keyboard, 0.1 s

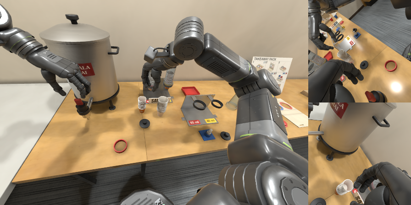R 9 253 354, -1 100 0, -65 0 76, 24, tips 15 27 124, 24 66 126, 6 66 125, -10 40 67, -21 39 59. L -262 254 281, 0 100 0, -100 0 -3, 54, tips 15 -12 124, 24 -81 125, 6 -82 125, -10 -41 66, -21 -39 60. Head -32 36. Camera 498, 6 70 71, 100 -9 0

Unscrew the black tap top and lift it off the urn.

R> x1 L> f9 w1
